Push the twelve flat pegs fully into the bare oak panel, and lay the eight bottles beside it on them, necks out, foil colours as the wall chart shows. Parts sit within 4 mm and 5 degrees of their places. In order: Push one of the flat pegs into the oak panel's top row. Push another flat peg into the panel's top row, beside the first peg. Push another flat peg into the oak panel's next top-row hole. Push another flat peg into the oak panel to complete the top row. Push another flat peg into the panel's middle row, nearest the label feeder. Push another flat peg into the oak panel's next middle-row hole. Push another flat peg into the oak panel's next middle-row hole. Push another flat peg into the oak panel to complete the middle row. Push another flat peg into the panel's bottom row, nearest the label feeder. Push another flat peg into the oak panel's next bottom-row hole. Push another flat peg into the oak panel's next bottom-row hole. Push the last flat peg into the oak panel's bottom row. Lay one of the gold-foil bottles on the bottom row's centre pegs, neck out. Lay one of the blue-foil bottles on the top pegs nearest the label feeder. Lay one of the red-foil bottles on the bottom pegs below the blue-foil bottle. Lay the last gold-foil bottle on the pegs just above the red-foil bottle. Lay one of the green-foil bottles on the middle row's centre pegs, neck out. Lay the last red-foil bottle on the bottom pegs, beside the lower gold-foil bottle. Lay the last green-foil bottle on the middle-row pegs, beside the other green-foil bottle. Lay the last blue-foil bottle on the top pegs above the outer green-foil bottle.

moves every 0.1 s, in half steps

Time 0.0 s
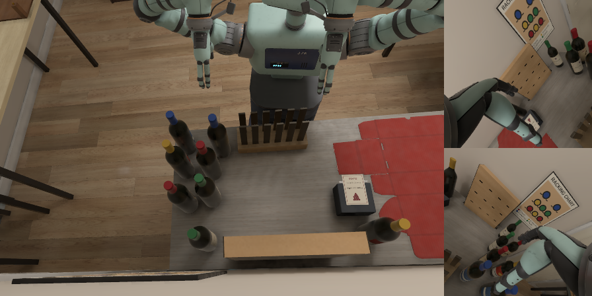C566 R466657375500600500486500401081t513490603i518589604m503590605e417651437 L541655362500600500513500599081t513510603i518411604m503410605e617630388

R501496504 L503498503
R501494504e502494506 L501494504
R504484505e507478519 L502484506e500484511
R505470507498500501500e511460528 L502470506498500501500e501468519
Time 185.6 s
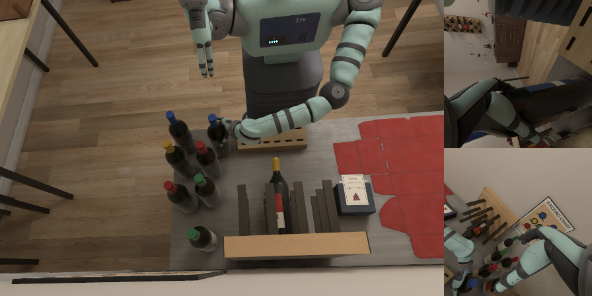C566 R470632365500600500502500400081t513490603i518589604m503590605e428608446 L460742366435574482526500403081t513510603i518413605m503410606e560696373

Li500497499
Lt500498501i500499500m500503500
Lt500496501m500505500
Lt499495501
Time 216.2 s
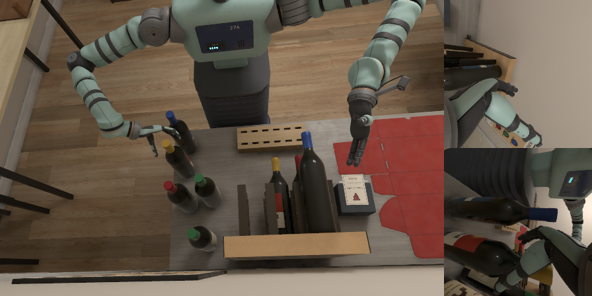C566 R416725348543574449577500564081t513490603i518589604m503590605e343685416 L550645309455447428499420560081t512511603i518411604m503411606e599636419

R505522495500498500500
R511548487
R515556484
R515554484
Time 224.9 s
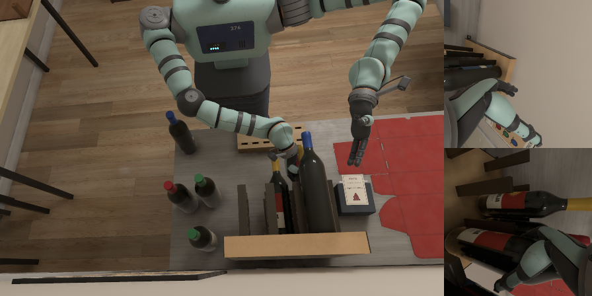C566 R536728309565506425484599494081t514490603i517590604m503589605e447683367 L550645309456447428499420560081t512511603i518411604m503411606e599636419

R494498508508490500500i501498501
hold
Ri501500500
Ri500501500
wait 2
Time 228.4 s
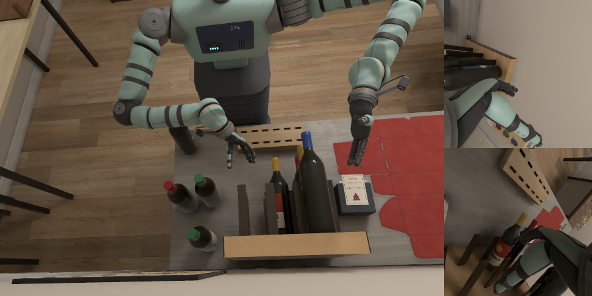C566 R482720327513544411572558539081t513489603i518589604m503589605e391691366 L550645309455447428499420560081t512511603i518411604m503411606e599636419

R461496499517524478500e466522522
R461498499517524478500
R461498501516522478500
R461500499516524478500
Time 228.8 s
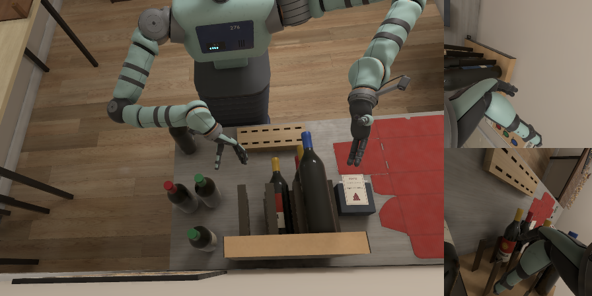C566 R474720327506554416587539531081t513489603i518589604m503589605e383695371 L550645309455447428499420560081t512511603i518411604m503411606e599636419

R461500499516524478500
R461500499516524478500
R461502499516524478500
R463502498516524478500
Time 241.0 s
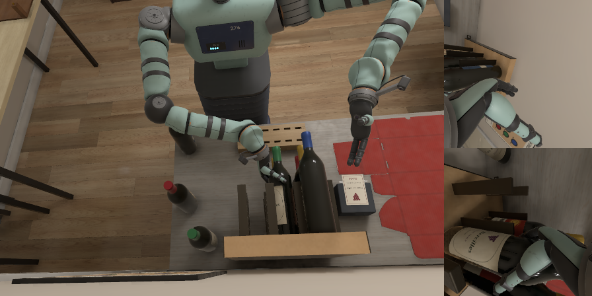C566 R515728309568508427484599497081t513489603i518589604m503589605e424678360 L550645309456447428499420560081t512511603i518411604m503411606e599636419

hold
hold
R497498503
hold
hold
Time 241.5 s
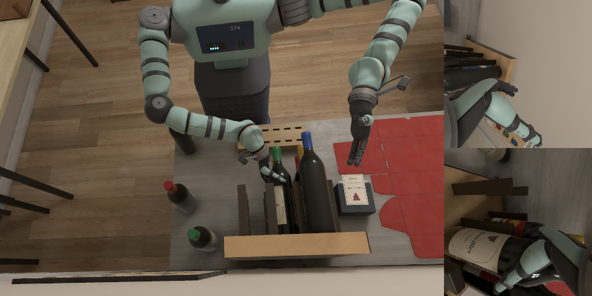C566 R514728309568509427484599497081t513489603i518589604m503589605e423678360 L550645309456447428499420560081t512511603i518411604m503411606e599636419

R498498502
hold
R493498506t499501500
R475494526
R454490549
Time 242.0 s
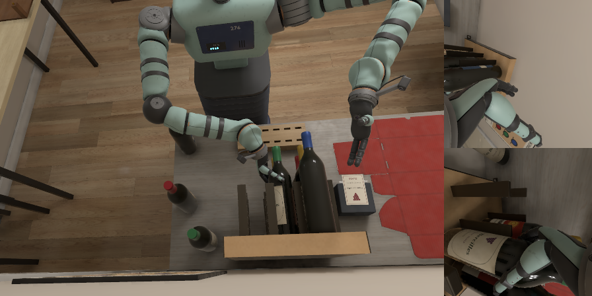C566 R512728312568509427484599497081t513489603i518589604m503589605e421678360 L550645309456447428499420560081t512511603i518411604m503411606e599636419

R436488562502502498500
R426486564507504494500
R427484549514510491500
R433484532521516485500
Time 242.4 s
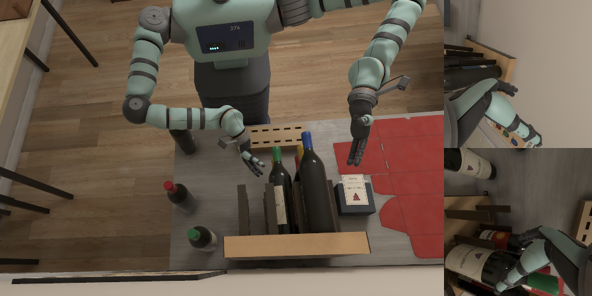C566 R497726324565510425488599503081t512490603i518589604m503589605e405677360 L550645309455447428499420560081t512511603i518411604m503411606e599636419

R443486519525518482500
R450486513525518482500e446500514
R451484511525518482500
R451484509525518482500
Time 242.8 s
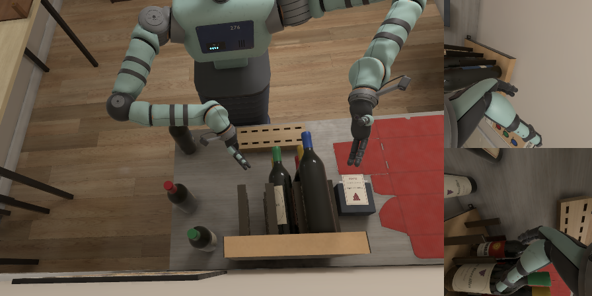C566 R485723327556517419504597522081t512490603i518589604m503589605e392676363 L550645309456447428499420560081t512511603i518411604m503411606e599636419

R450484507525518482500
R450484507524518480500
R454482506522518481500
R454482506523516483500
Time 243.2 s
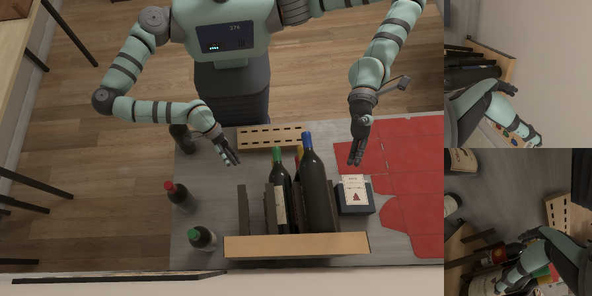C566 R475720328547524415522590538081t512490603i518589604m503589605e381673368 L550645309455447428499420560081t512511603i518411604m503411606e599636419

R454484504525516482500
R454484504525518482500
R456484504525518482500
R455486502523518483500
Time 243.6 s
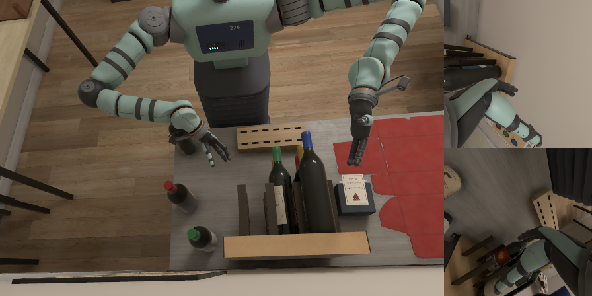C566 R465718329540535415539577550081t512490603i518589604m503589605e371670373 L550645309455447428499420560081t512511603i518411604m503411606e599636419

R452488498523518483500
R452488498525518482500
R452490498525518482500
R450494497523518483500
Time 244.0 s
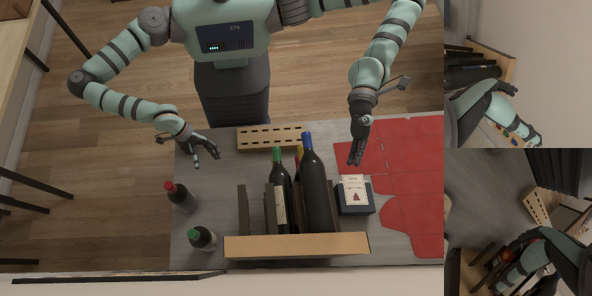C566 R454716328534545417557560556081t512490603i518589604m503589605e363667381 L550645309455447428499420560081t512511603i518411604m503411606e599636419

R450496497523518483500
R452496495525518482500
R452496495525520482500
R452498495523520483500
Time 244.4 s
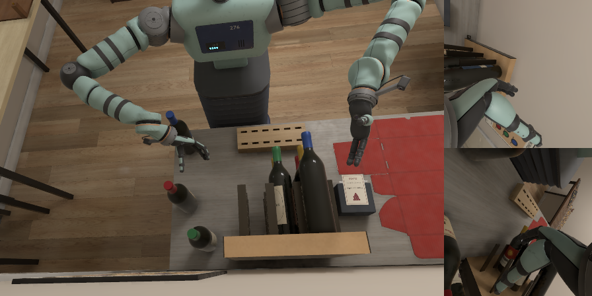C566 R443716327529556422572541556081t512490603i518589604m503589605e357666388 L550645309455447428499420560081t512511603i518411604m503411606e599636419

R451500493523518483500
R453500492523518483500
R453502492523518483500
R453506490525518482500
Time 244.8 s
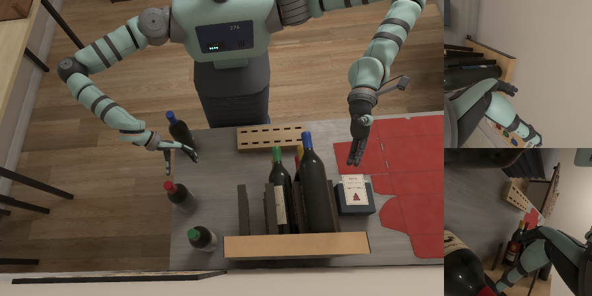C566 R432717325527566429584520550081t512490603i518589604m503589605e352667394 L550645309455447428499420560081t512511603i518411604m503411606e599636419

R449510485525518482500
R450516480521518485500
R462528476516512488500
R474534475511508493500
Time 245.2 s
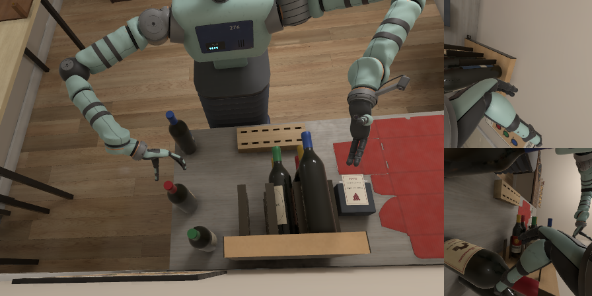C566 R422722321527574438591502542081t512490603i518589604m503589605e351672396 L550645309455447428499420560081t512511603i518411604m503411606e599636419

R488520484
R497506497500502500500
hold
hold
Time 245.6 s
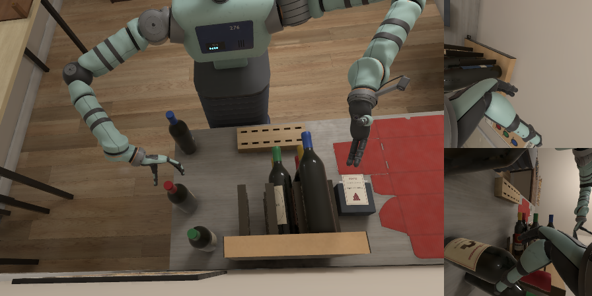C566 R420725319527575439592500540081t512490603i518589604m503589605e352675395 L550645309455447428499420560081t512511603i518411604m503411606e599636419

hold
hold
R502496500
hold
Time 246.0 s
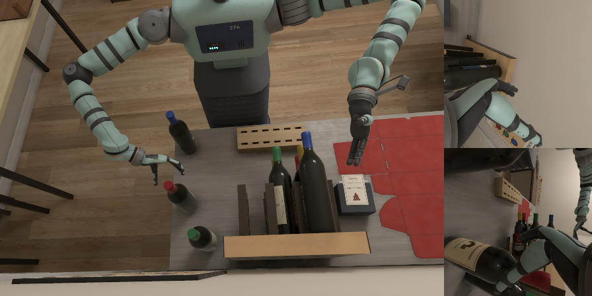C566 R420725318526574439592500540081t512490603i518589604m503589605e352674395 L550645309455447428499420560081t512511603i518411604m503411606e599636419

hold
hold
R506514490e511506483
R511534477
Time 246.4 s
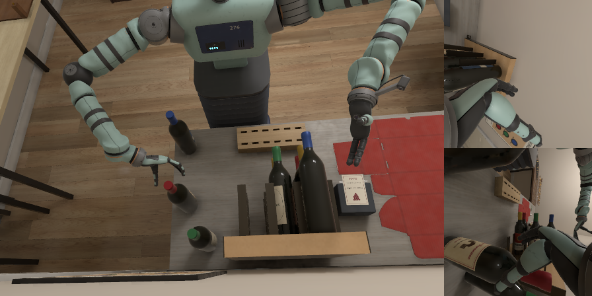C566 R421726317526574439592500540081t512490603i518589604m503589605e353675393 L550645309456447428499420560081t512511603i518411604m503411606e599636419

R514542470
R514542470
R513540475
R511536477
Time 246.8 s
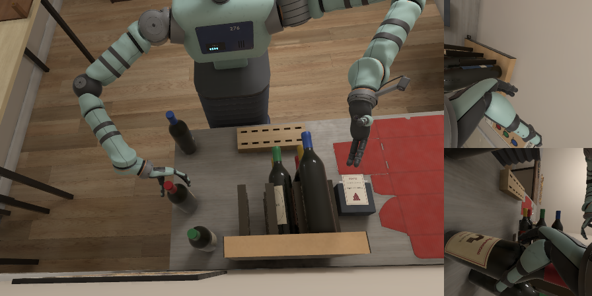C566 R424736310527575439592500540081t512490603i518589604m503589605e358683387 L550645309456447428499420560081t512511603i518411604m503411606e599636419

R508530482
R507524486
R505512493
R502502500
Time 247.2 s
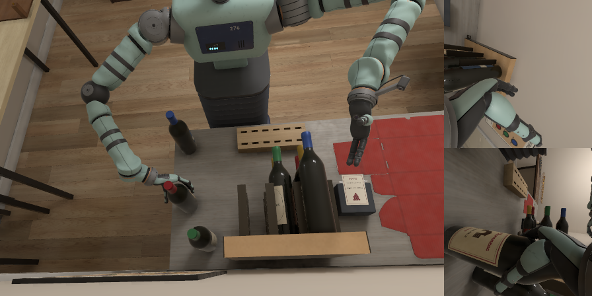C566 R426742307527574439592500540081t512489603i518589604m503589605e362687384 L550645309456447428499420560081t512511603i518411604m503411606e599636419

hold
Rt500502501i499494501m500497500
R500498502500498500500i499491501m500495500
Ri500492501m500495500
Ri500494500m500495500
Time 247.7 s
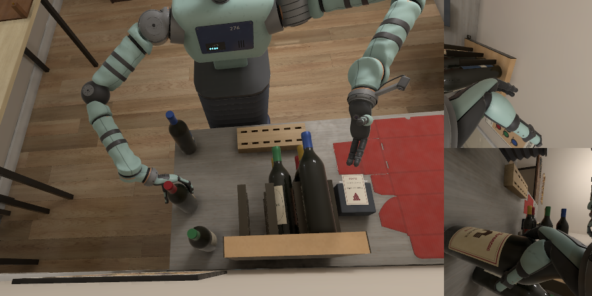C566 R426742307527574439591500540080t513490604i518581605m503585605e362688384 L550645309456447428499420560081t512511603i518411604m503411606e599636419

Ri500499500m500495500
Rm500495500
Rm500495500
Rm500495500
Rt500505501i500494501m500498500
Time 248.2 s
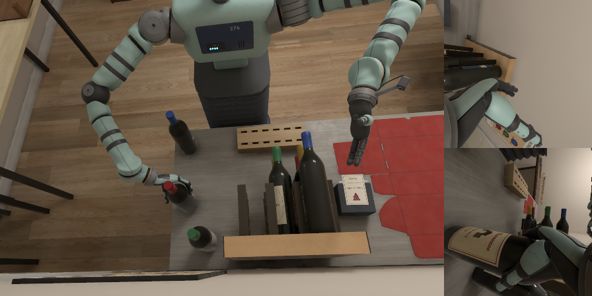C566 R426742307527574439591500540077t513491604i518581605m503579605e362688384 L550645309456447428499420560081t512511603i518411604m503411606e599636419

Rt500518503i500486501m500495500
Rt500529503i500479500m500490500
Rt500529502i499477500m500488500
R500494502t500529501i499474498m500485498
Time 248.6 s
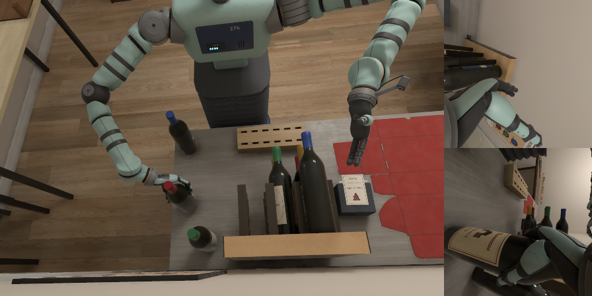C566 R426742307527574439591500541069t513498605i518580605m503579606e362688384 L550645309455447428499420560081t512511603i518411604m503411606e599636419

R510476506
R522458514499502504500t500527501e495462495
R541444526495502515500t498528501m500486498
R556446541492500527500
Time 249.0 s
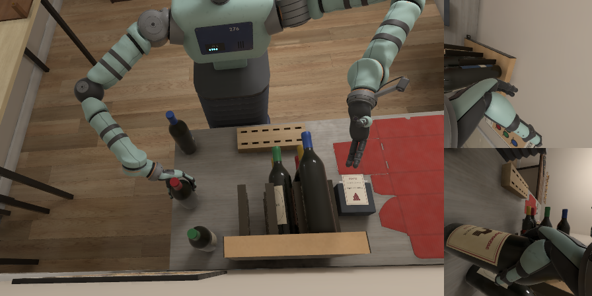C566 R432736310520575437591508540068t516498605i518579605m503578605e361680383 L549645308455447428499420560081t512511603i518411604m503411606e599636419

R560452546491498533500t495528500
R555464543491496535500
R550476538491492535500
R547482534493486532500
